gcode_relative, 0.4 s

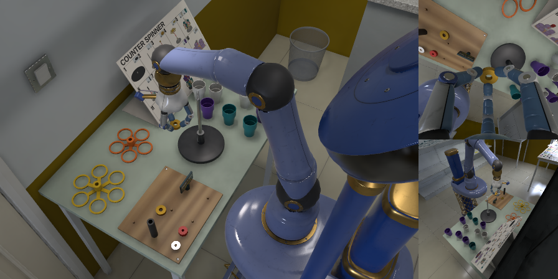R 475 -48 238, 1 0 -100, -2 -100 0, 26, tips 0 -20 146, 18 11 146, -19 11 146. Base. Camera -27 550 1156, 33 -51 -79, -86 -51 -2

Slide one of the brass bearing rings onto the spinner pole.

G91 G1 X-7.6 Y-71.4 Z55.2 A0.2 B-0.2 C-3.7 S11.7
M100 (index) 0.9 -0.3 0.6
M100 (middle) 1.0 1.1 0.1
